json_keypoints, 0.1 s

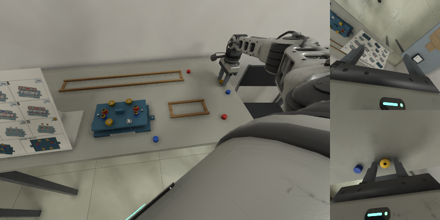R 391 -646 838, 0 0 -100, 88 -47 0, 46. L 411 368 1353, 0 0 -100, 0 100 0, 110. Base. Head -36 52. Camera 101 -44 1330, 50 -36 -79, -59 -81 0
{"right": {"points": [391.3, -646.4, 957.8, 362.1, -630.2, 837.9, 420.2, -661.5, 837.7]}, "left": {"points": [411.1, 367.9, 1472.7, 411.1, 432.9, 1352.7, 411.1, 302.9, 1352.6]}, "base": [0.0, 0.0, 0.000], "head": [-0.630, 0.909]}

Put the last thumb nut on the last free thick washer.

{"right": {"points": [391.1, -644.9, 955.8, 362.0, -630.1, 835.7, 420.1, -661.3, 835.9]}, "left": {"points": [410.8, 367.9, 1472.7, 410.9, 432.9, 1352.7, 410.9, 302.9, 1352.7]}, "base": [-0.2, -0.1, 0.000]}
